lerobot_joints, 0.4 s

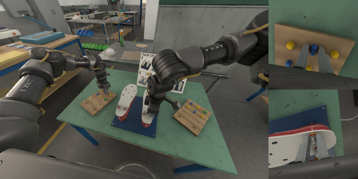R joints 114 5 -102 121 -69 15 125, 390 -39 170, 0 0 -100, -99 15 0, 15. L joints 97 29 -124 71 -63 16 -73, 617 339 31, 0 0 -100, -44 -90 0, 21. Torso joints 675. Base. Camera 131 13 593, 70 12 -71, 16 -99 0
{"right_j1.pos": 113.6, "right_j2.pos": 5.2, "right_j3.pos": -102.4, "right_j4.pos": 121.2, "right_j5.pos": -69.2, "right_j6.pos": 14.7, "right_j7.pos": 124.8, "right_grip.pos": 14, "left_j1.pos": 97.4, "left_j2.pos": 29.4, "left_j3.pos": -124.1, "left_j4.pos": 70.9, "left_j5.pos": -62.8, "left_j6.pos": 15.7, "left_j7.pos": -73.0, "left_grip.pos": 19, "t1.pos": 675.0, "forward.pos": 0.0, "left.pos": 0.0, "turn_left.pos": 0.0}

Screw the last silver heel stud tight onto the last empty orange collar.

{"right_j1.pos": 112.4, "right_j2.pos": 5.2, "right_j3.pos": -101.0, "right_j4.pos": 121.1, "right_j5.pos": -71.0, "right_j6.pos": 14.5, "right_j7.pos": 157.4, "right_grip.pos": 27, "left_j1.pos": 97.5, "left_j2.pos": 29.5, "left_j3.pos": -124.0, "left_j4.pos": 71.0, "left_j5.pos": -62.9, "left_j6.pos": 15.7, "left_j7.pos": -73.0, "left_grip.pos": 19, "t1.pos": 674.4, "forward.pos": 0.0, "left.pos": 0.0, "turn_left.pos": 0.0}
